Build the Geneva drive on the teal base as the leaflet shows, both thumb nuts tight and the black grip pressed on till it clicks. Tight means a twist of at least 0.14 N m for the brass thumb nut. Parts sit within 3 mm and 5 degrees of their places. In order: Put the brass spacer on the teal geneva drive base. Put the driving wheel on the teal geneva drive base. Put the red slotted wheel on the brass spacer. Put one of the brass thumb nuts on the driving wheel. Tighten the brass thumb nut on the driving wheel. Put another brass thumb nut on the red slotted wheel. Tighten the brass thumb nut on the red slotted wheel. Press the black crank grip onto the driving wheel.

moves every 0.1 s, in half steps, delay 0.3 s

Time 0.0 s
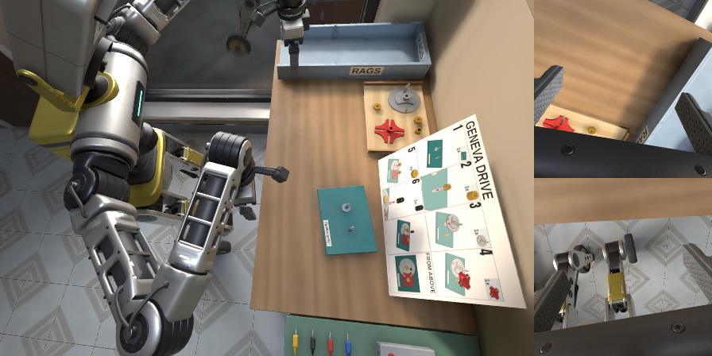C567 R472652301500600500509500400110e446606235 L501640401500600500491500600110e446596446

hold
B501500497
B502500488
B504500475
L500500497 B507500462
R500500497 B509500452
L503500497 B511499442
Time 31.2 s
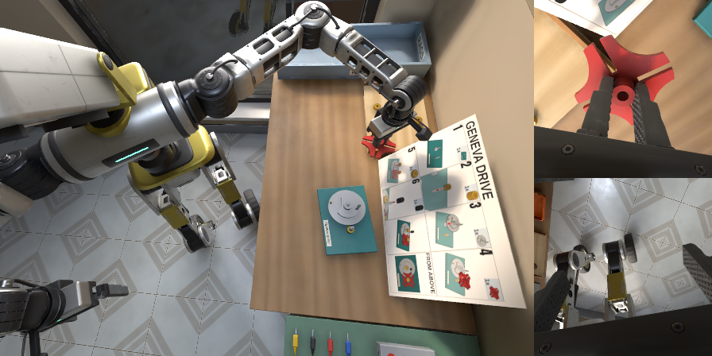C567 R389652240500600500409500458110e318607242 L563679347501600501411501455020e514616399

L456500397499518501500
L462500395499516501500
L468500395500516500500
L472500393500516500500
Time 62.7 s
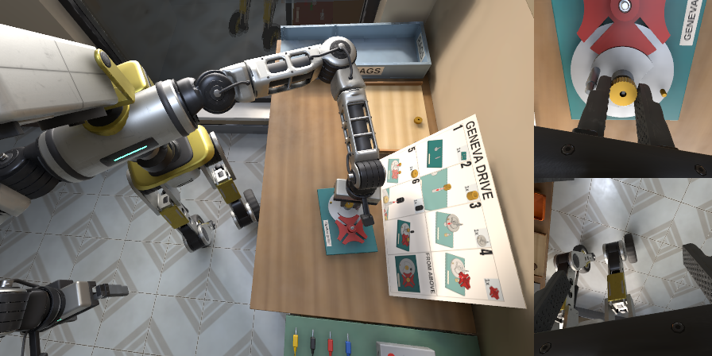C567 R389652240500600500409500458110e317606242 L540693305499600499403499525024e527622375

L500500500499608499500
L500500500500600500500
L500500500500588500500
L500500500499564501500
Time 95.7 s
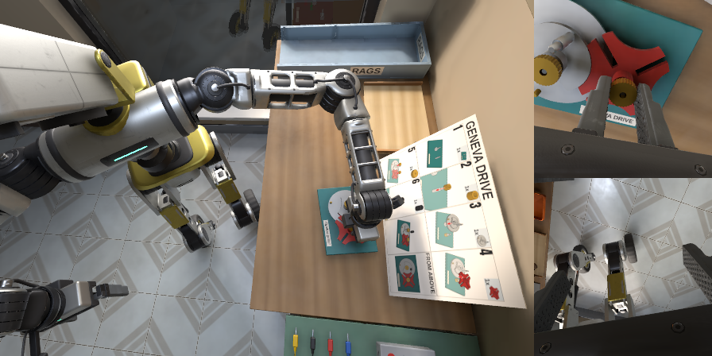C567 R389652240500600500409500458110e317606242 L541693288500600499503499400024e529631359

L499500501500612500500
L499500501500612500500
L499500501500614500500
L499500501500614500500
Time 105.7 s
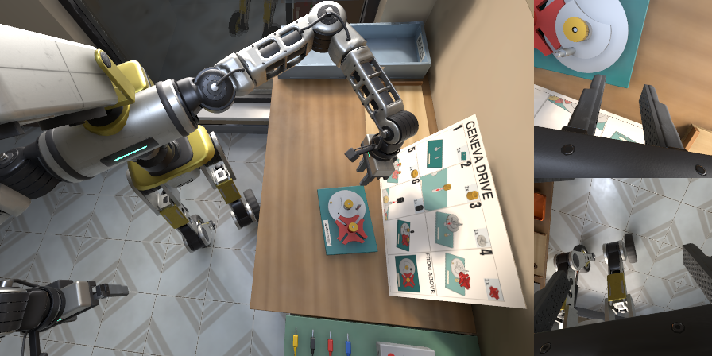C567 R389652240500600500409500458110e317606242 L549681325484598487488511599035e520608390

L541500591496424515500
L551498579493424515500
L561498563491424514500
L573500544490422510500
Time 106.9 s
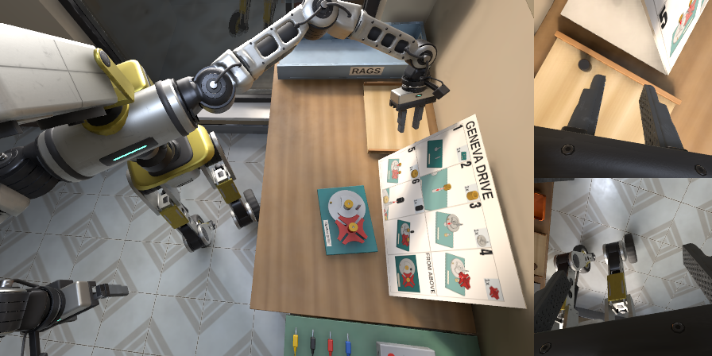C567 R389652240500600500409500458110e317605242 L592681360514587453404501472035e517608394

hold
hold
hold
Re500508500 L500520500500500500490e499516499
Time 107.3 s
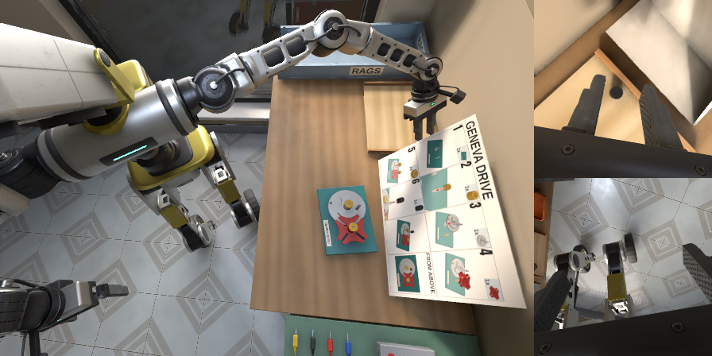C567 R389652240500600500409500458110e317605242 L603687357526585454413499450035e522613387

L500540500
L500548497
L500546500500500497500
L500540500
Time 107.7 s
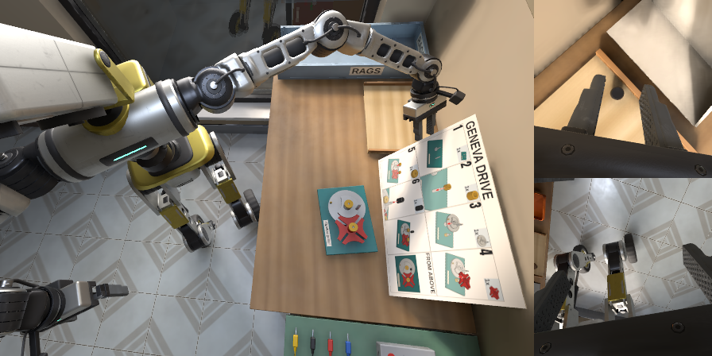C567 R389652240500600500409500458110e317606242 L603688357526585454414500450026e522615387

L501528501
L500516500
hold
hold
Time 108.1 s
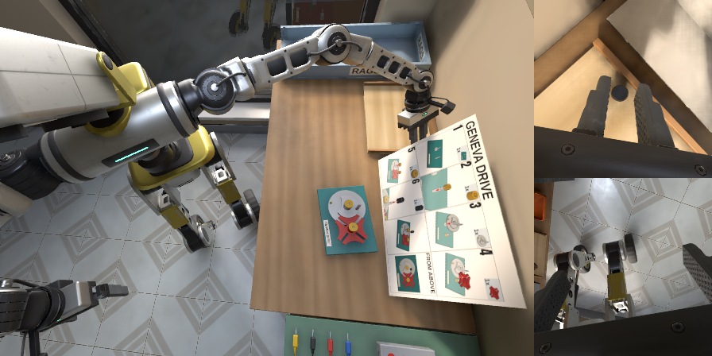C567 R389652240500600500409500458110e318606242 L603698357527584454413501450025e524619383

hold
L500498500500500500475
hold
L500500500
hold
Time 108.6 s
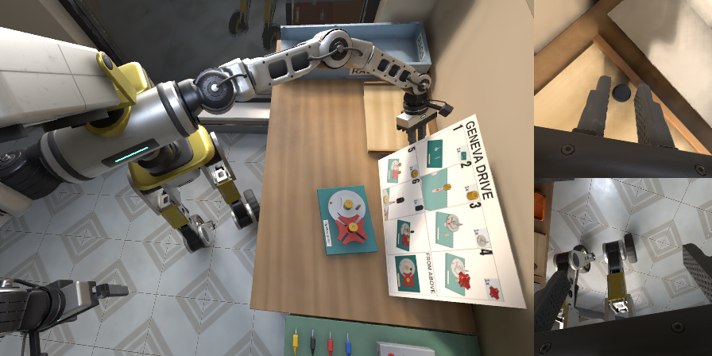C567 R389652240500600500409500458110e318606242 L603700357527585454413501450025e524620382

L500486500
L500460500
L499430501
L499408501
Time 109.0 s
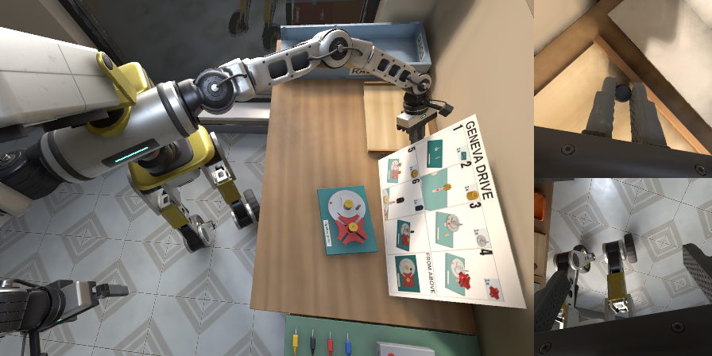C567 R389652240500600500409500458110e318606242 L603700357527585454413501450015e524620382

L481410510499496501500
L450434526500488503500
L423460538500480500500
L410482542500478500500
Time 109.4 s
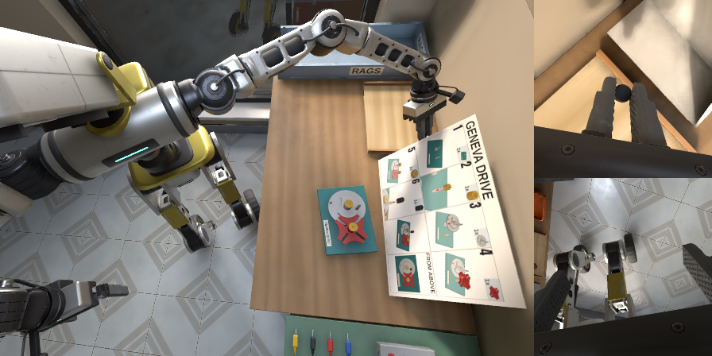C567 R389652240500600500409500458110e318606242 L603684357528585454414501450015e521614389

L403496544499476501500
L400502544499476501500
L399502534499474501500
L401502515500470503500
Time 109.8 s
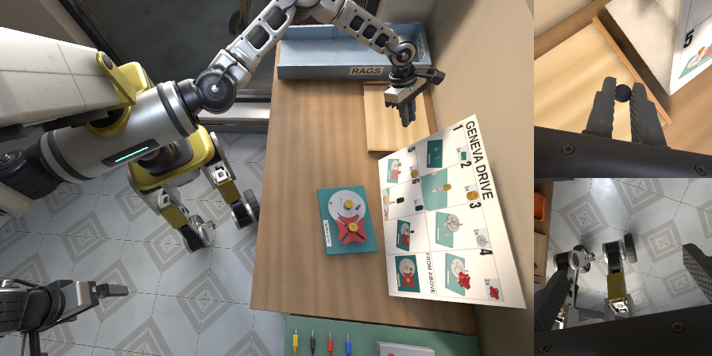C567 R389652240500600500409500458110e318606242 L586676365534585459422501437015e507599403

L411500489501468501500
L427500462501468501500
L444500440499470501500
L462500423499472501500
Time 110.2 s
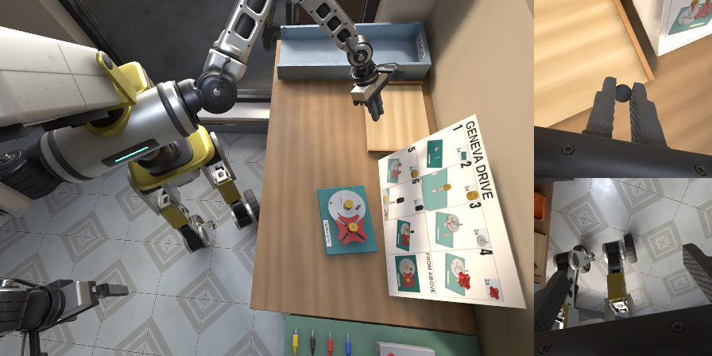C567 R389652240500600500409500458110e318606242 L565677371542585467438501422015e493584408

L474500416500474500500e550452371
L483502408500476500500e545468365
L489502402500476500500e535480361
L490502406500478500500e522488373
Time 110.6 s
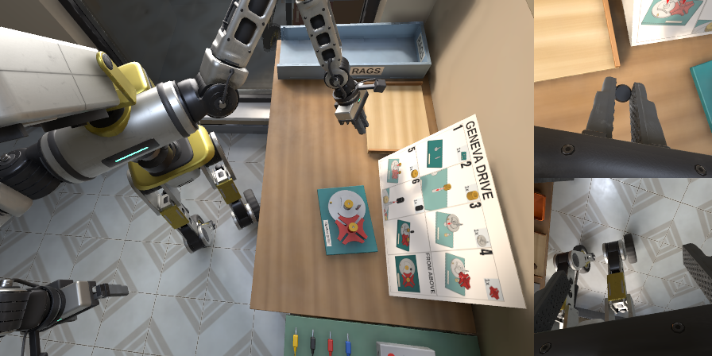C567 R389652240500600500409500458110e318606242 L554676357548585477457500410015e497566388

L490502418500482500500e510496401
L493500424499484501500e505502436
L493500421500482500500e508508459
L493500418500480500500e509512466
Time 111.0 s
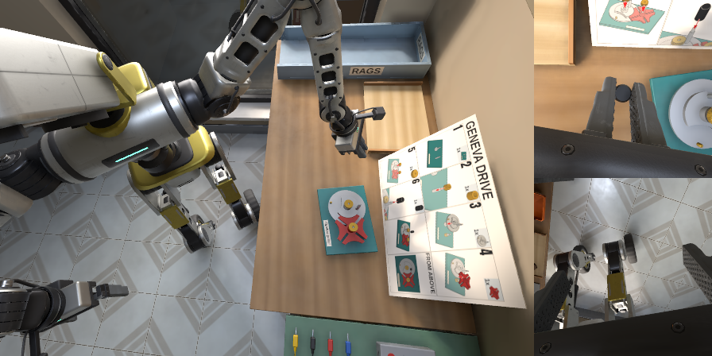C567 R389652240500600500409500458110e318606242 L552676337551585487473501404015e505561358

L491500414500480500500e513516462
L492500405499478501500e516522456
L490506415499480501500e520528464
L493514438499486501500e524532476
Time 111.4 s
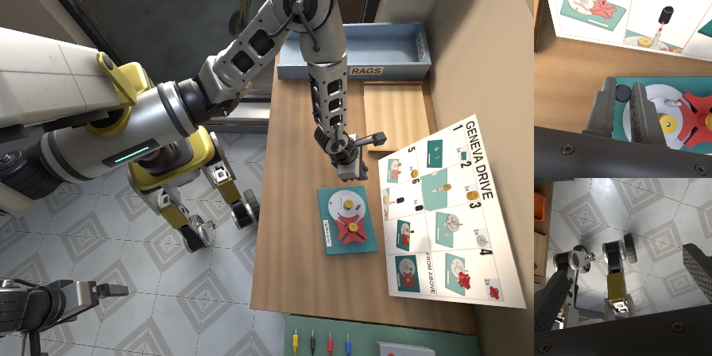C567 R389652240500600500409500458110e318606242 L550677320553585494486501401015e506562346

L496512465497492500500e521524490
Le510512499
L499500499500498500500
hold
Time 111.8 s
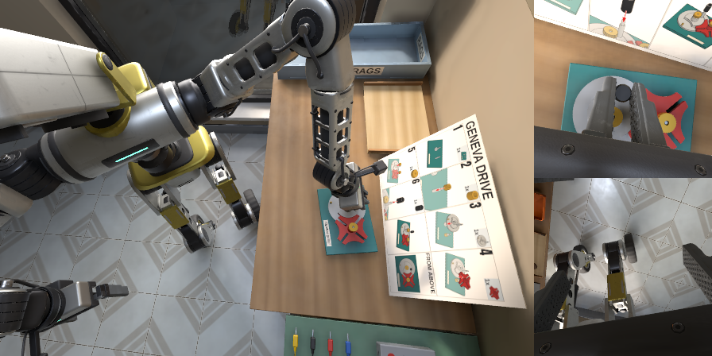C567 R389652240500600500409500458110e318606242 L548678304553585500499501400015e510568338

hold
L500502500
L499512499e511514503
L497520497500500497500e521524505
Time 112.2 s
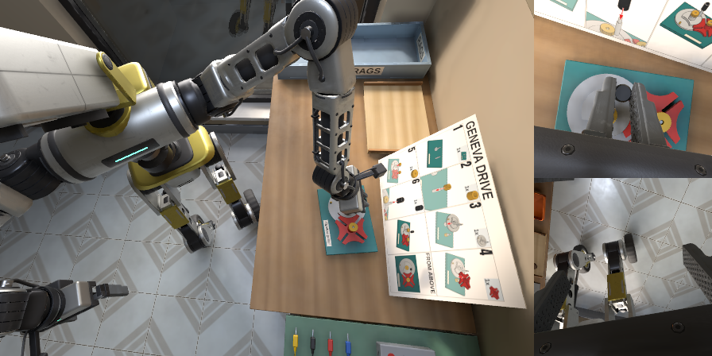C567 R389652240500600500409500458110e318606242 L548678303553585501500501400015e511569338

L499524499e523528506
L499522499e521526507
L500522500e521526507
L499530501e521530507
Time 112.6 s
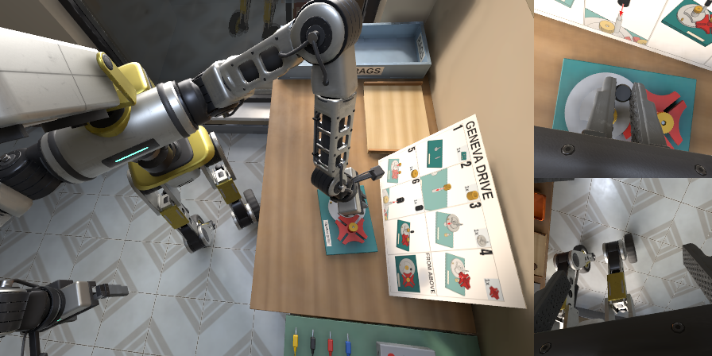C567 R389652240500600500409500458110e318606242 L548681303554584501500501400015e513572338

L500540503e522534509
L500544503e524536507
L500526503e514522506
hold
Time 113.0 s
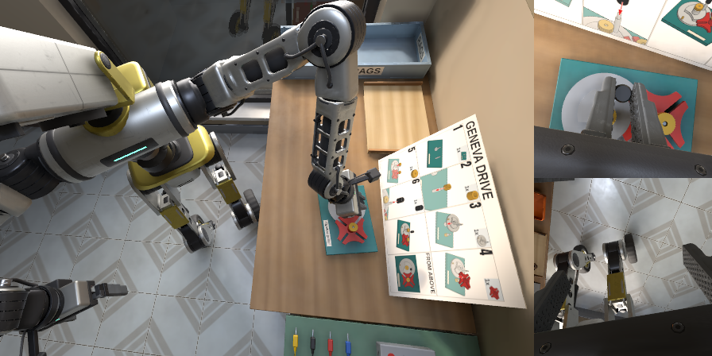C567 R388652240500600500409500458110e318606242 L547684303555583501500501400016e517576340

hold
hold
hold
L500510503e506506506
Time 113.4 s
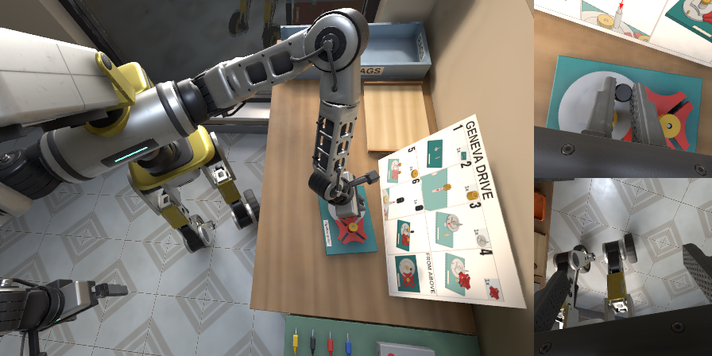C567 R389652240500600500409500458110e318607242 L548686303555583501500501400016e519580341

L500502500501498504500e507508513
L501498501500496503500e507508516
L500494503500494500500e505506514
L501494501500496500500
L500496500
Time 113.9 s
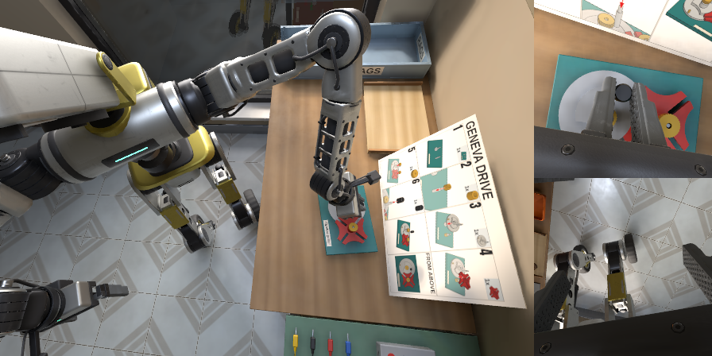C567 R389652240500600500409500458110e318606242 L548686303554584502501501400016e520580342

hold
hold
L501496501501494499500
L500496503500490500500
hold
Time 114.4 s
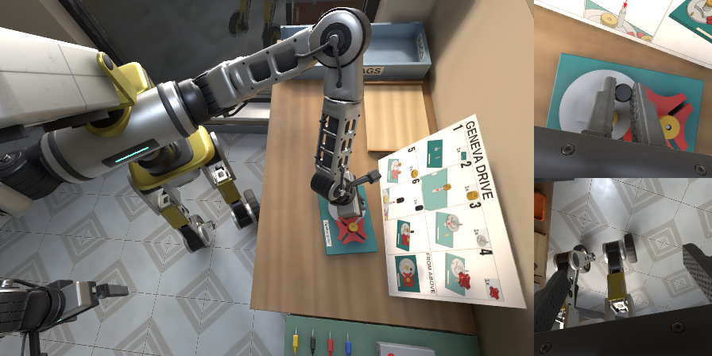C567 R389652240500600500409500458110e318606242 L548686303554584502503501400016e521581344

hold
L500496500501500499535
hold
hold
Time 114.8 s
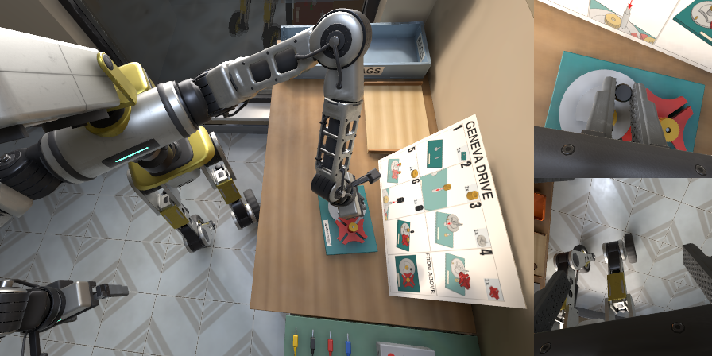C567 R389652240500600500409500458110e318606242 L548686303553584505508500400016e521581344

hold
L499498501
L499480501
L499458501e494484534
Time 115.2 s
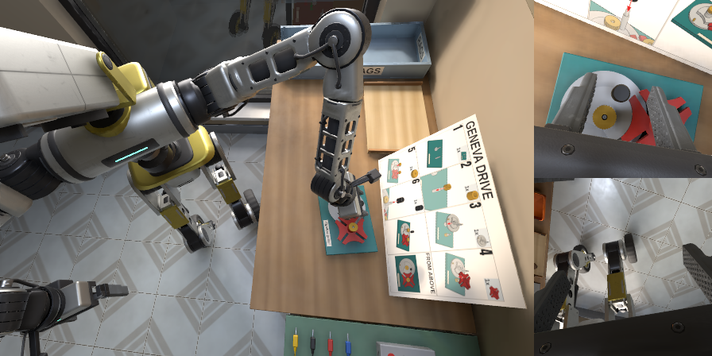C567 R389652240500600500409500458110e318606242 L548685303554584505508501400051e521581344

L491436506e492480555
L479424510e481468558
L461428521
L444440532
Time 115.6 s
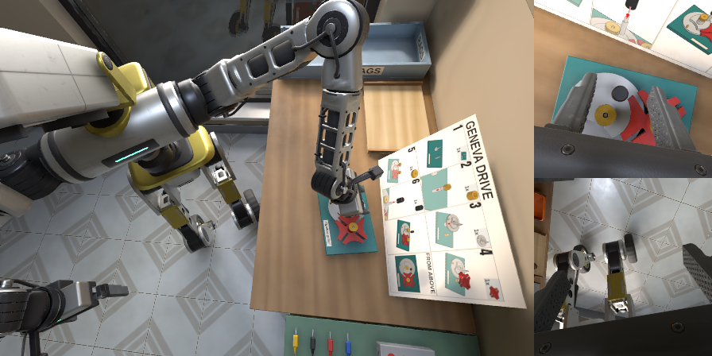C567 R389652240500600500409500458110e318606242 L547679304554584505508501400051e520579347

L437450536e479482556
L437458536e485494556
L449470527
L463480519
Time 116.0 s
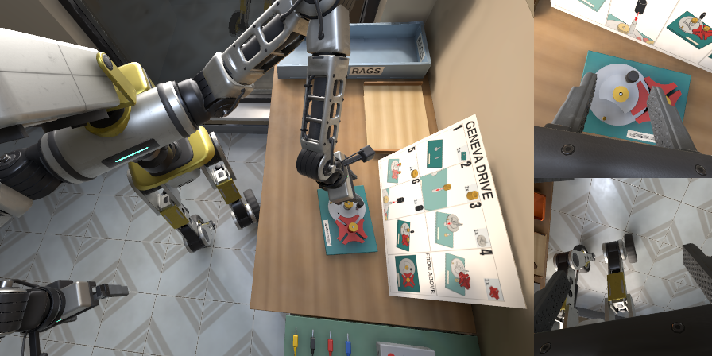C567 R389652240500600500409500458110e318606242 L538664309554584505508501400051e514571359

L481490510
hold
hold
hold
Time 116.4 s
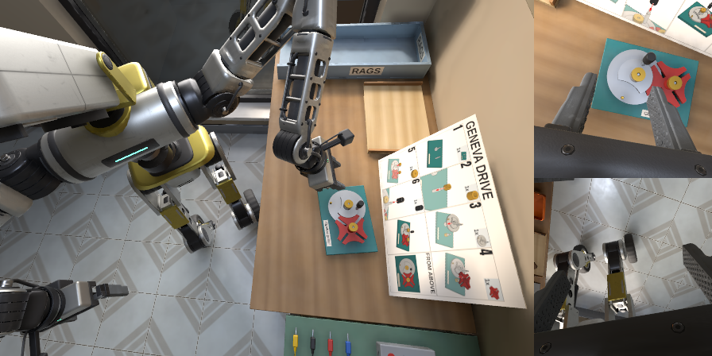C567 R389652240500600500409500458110e318606242 L528658314554584505508501400051e511569368

hold
hold
hold
hold
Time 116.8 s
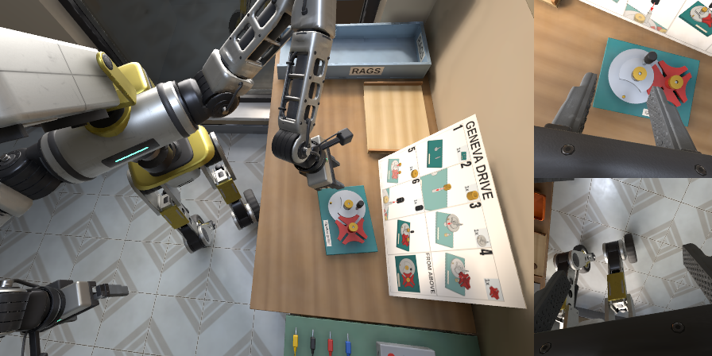C567 R389652240500600500409500458110e318606242 L528658314554584505508501400051e511569368

hold
hold
hold
hold
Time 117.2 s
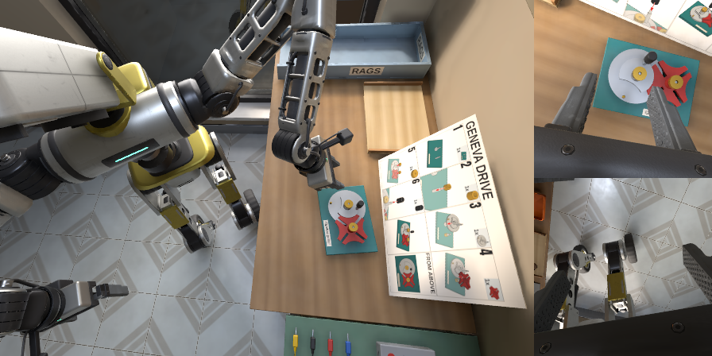C567 R389652240500600500409500458110e318606242 L528658314554584505508501400051e511569368

hold
hold
hold
hold
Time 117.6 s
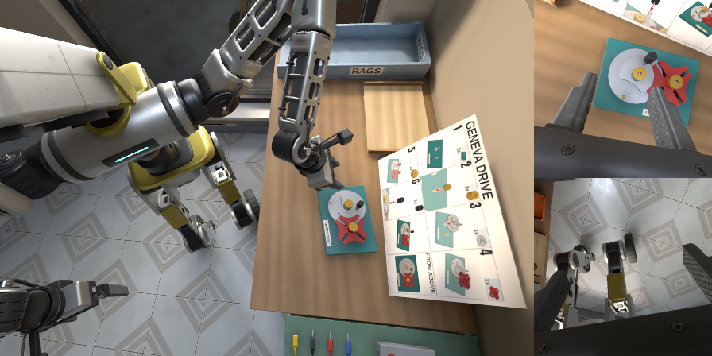C567 R389652240500600500409500458110e318606242 L528658314554584505508501400051e511569368

done
